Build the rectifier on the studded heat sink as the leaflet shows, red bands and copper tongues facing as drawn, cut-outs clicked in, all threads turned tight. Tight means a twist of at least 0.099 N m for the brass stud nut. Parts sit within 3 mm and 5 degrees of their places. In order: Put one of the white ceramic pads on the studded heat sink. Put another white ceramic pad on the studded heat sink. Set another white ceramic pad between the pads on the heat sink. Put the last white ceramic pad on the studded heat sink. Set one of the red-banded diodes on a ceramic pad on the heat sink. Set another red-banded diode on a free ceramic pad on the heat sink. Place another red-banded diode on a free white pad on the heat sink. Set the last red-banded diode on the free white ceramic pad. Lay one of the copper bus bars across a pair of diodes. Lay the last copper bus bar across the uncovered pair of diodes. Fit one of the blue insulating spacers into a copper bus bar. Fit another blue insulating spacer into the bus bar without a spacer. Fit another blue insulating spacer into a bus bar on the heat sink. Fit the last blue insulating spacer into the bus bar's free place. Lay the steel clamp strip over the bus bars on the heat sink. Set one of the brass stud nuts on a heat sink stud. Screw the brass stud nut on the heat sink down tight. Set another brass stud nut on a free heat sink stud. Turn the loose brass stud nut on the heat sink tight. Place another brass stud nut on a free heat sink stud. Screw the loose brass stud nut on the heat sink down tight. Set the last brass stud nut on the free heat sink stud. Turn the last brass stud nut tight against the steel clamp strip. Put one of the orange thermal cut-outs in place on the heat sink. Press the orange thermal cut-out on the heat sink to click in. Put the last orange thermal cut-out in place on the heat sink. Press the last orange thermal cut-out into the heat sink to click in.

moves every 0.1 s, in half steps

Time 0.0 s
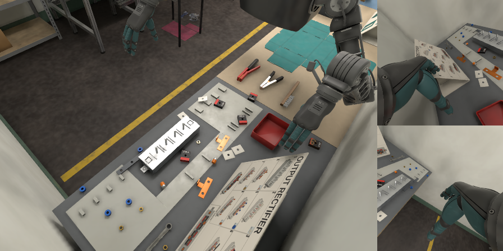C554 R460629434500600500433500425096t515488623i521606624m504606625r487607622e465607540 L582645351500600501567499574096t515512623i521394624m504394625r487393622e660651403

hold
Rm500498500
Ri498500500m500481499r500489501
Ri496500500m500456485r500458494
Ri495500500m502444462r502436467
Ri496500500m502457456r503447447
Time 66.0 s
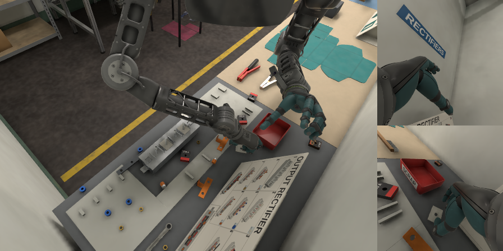C554 R558698369503599512598500478032t515514608i516579609m506544574r490540566e452613378 L554604327433515427459574553096t515512623i521394624m504394625r487393622e605640456

R493518505500496500500
R492526503500494500500
R496522503
R498512500
R498508500
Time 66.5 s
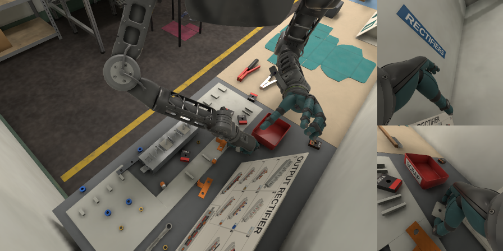C554 R557703370502599512598500481032t515514608i516579609m506544574r490540566e453614378 L554604327433515427459574553096t515512623i521394624m504394625r487393622e605640455

hold
R500502500t501505498i501495499
hold
hold
Rt500505500i500495500
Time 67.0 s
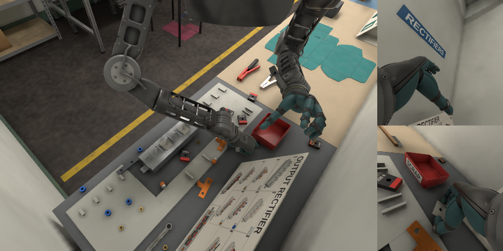C554 R557704370502599512598500481024t516519606i517574608m506544574r490540566e453614378 L554604327433515427459574553096t515512623i521394624m504394625r487393622e605640456

Rt500504500i500495500
Ri500495500
Rt500501499i500498499
R500502500t500503499i501496498m500500497r500500497
Rt500504498i501495497
Rt500505499i501494498m500500497r500500497
Rt501504499i501495499m500500497r500500497
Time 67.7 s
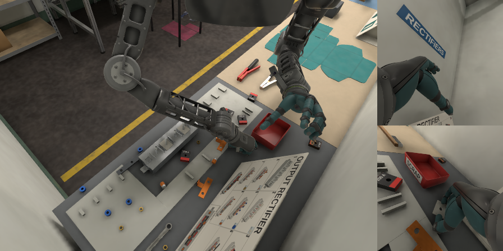C554 R557704370502599512598500481019t516523606i517569606m506544571r490540563e453614378 L554604327433515427459574553096t515512623i521394624m504394625r487393622e605640455

Rt501503501i500497502m500500503r500500503
Ri500497502
Rt500502501i500497502
Rt500503500i500495500
Rt500504500i500495500
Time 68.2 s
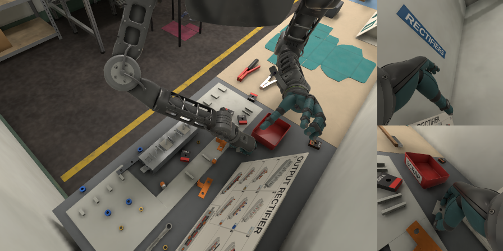C554 R557704370502599512598500481012t517527607i518564608m506544574r490540566e453614378 L554604327433515427459574553096t515512623i521394624m504394625r487393622e605640455

Rt501504500i501495500
Rt500495500i499511500
Rt497484502i497522500
Rt497482502i497525499
Rt497485501i498519499
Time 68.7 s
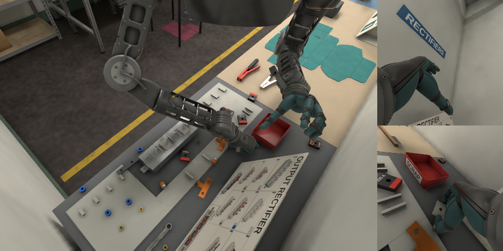C554 R557704370502599512598500481029t515517608i516579608m506544574r490540566e453614378 L554604327433515427459574553096t515512623i521394624m504394625r487393622e605640455

Rt500495500i500505500
Rt501500500i500496501
Ri500492501
Rt501502500
hold
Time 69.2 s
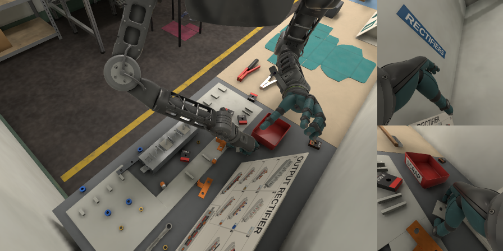C554 R557704370502599512598500481034t515513608i515580608m506544574r490540566e453614378 L554604327433515427459574553096t515512623i521394624m504394625r487393622e605640455

Rt500502500i500499500
hold
R500498500
R504488497
R508478497
R508478497
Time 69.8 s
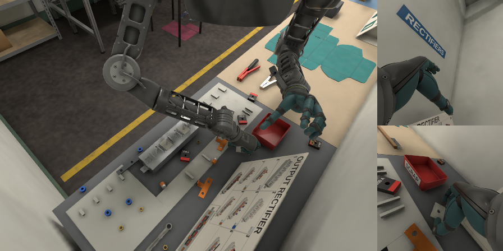C554 R558701370503599512598500481031t515515608i516579608m506544574r490540566e453613377 L554604327433515427459574553096t515512623i521394624m504394625r487393622e605640456

R504484497
R502488498
R504490497
R502494500
R502496500
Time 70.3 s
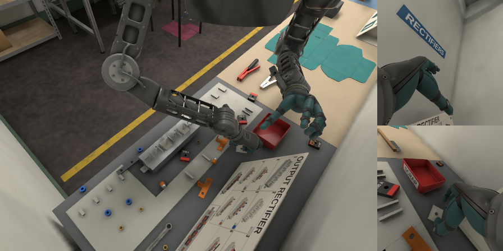C554 R558699369502599512598500481031t515515608i516579608m506544574r490540566e452612377 L554604327433515427459574553096t515512623i521394624m504394625r487393622e605640456

hold
R500500500
hold
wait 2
R500502500
R496506503500498500500
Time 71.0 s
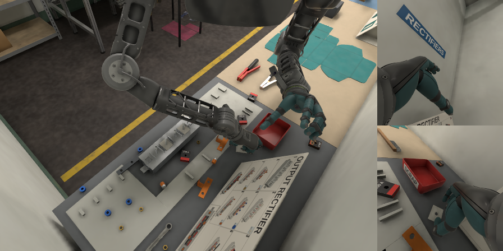C554 R558699369502599512598500481031t515515608i516579608m506544574r490540566e452612377 L554604327433515427459574553096t515512623i521394624m504394625r487393622e605640456

R494514503
R494522503500496500500
R497526505
R498522500
R498516500
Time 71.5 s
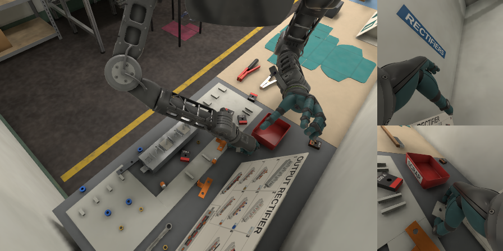C554 R557704370502599512599500483031t515515608i516579608m506544574r490540566e453613377 L554604327433515427459574553096t515512623i521394624m504394625r487393622e605640455

R500510500
R500506502t501504499i501495499
R500504502
R500502502t500504499
R500500502t500505500i500495500
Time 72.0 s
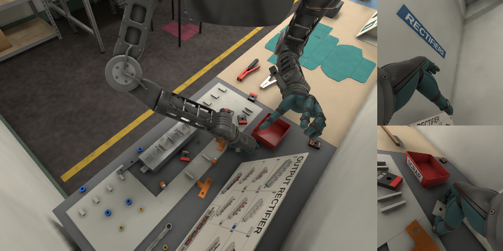C554 R557705370502599512599500483025t516519606i517574608m506544574r490540566e454613377 L554604327433515427459574553096t515512623i521394624m504394625r487393622e605640455

Ri500495500
Rt500501500i500498500
R500500500i500498499r500500499
Rt500504498i501496498m500500497r500500497
hold
R500502500t500505499i501495499m500500497r500500497
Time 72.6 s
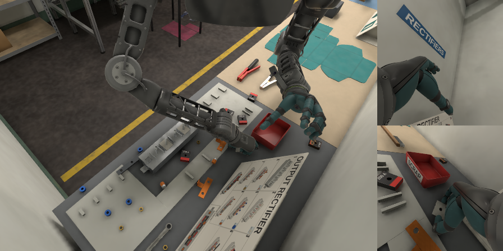C554 R557705370502599512599500483024t516520607i517574608m506544572r490540563e454613377 L554604327433515427459574553096t515512623i521394624m504394625r487393622e605640455

Rm500500497r500500497
R500504502m500500497
Rm500500497r500500497
hold
Rm500500497r500501497
hold
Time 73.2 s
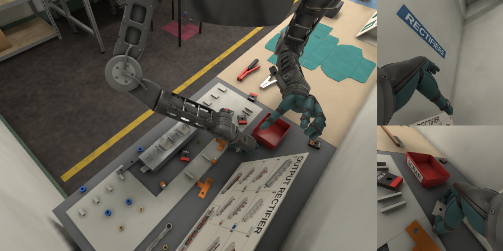C554 R557705370502599512599500483024t516520607i517573608m506544567r490541559e454614377 L554604327433515427459574553096t515512623i521394624m504394625r487393622e605640455

hold
R500492500m500500497r500501498
R498482500
R490466500500502500500
R474456503500506500500i500495498m500501499r499501499
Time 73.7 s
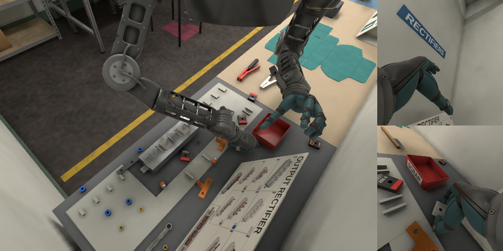C554 R557702370502599512599500483024t516520607i517573608m506544564r490542556e451612377 L554604327433515427459574553096t515512623i521394624m504394625r487393622e605640456

R442454506500514500500
R410458510500520500500
R388458512500524500500
R382456511500526500500
R380454511500528500500e394452576
